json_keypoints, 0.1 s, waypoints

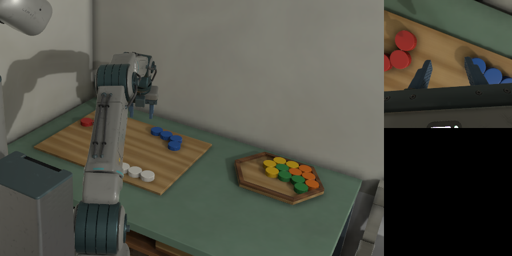R 723 308 72, 29 14 -94, 44 -90 0, 57. Base. Camera -707 -567 901, 80 38 -46, 46 -88 8
{"arm": {"points": [687.4, 290.3, 185.1, 705.6, 342.2, 71.7, 739.7, 273.1, 71.7]}, "base": [0.0, 0.0, 0.000]}

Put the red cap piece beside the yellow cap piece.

{"arm": {"points": [689.5, 343.4, 177.1, 709.3, 398.3, 65.4, 746.4, 330.7, 65.3]}, "base": [0.1, 0.0, 0.001]}
